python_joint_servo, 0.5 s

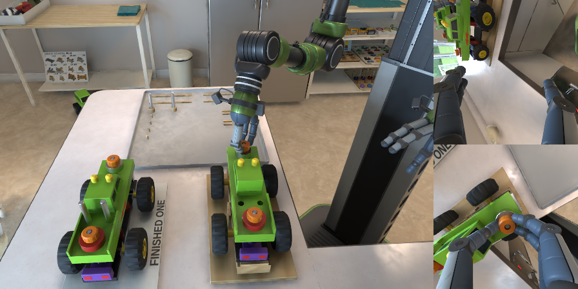R joints -8 6 109 11 -78 164, 535 -141 1085, -4 -1 -100, -90 -43 4, 21, tips 0 -19 144, 12 18 146, -12 20 146. L joints -21 -40 145 0 -100 1, 298 141 1100, 65 -24 -72, -68 25 -69, 126, tips 0 75 145, 12 -74 147, -12 -74 147. Torso joints 831. Base. Camera 965 287 1567, -49 -61 -63, -78 63 0
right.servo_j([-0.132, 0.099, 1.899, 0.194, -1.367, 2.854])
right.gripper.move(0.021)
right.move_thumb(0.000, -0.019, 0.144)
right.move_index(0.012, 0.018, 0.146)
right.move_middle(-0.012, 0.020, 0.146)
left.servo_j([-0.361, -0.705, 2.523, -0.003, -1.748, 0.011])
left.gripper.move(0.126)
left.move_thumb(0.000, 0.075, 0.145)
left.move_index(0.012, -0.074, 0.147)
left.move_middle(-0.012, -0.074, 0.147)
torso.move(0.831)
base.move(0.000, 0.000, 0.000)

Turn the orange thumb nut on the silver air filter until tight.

right.servo_j([-0.049, 0.195, 1.778, 0.640, -1.730, 2.028])
right.gripper.move(0.025)
right.move_thumb(0.000, -0.021, 0.143)
right.move_index(0.012, 0.020, 0.145)
right.move_middle(-0.012, 0.022, 0.146)
left.servo_j([-0.360, -0.704, 2.523, -0.002, -1.748, 0.011])
